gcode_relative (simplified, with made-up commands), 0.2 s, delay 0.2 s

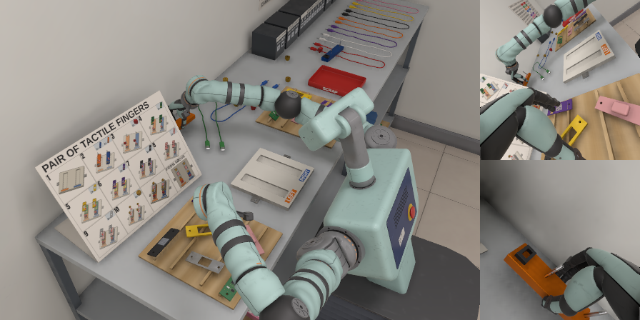R 806 -86 901, 3 0 -100, 99 -11 3, 29, tips 13 18 105, 17 59 105, 3 60 105. L 423 258 971, 0 0 -100, -51 86 0, 81, tips 13 10 103, 18 -89 104, 3 -90 105. Base. Camera 37 876 1847, 35 -65 -68, -87 -48 1

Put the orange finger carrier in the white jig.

T1 G91 G1 X-22.4 Y0.5 Z2.2 A0.3 B0.1 C5.8 S14.0
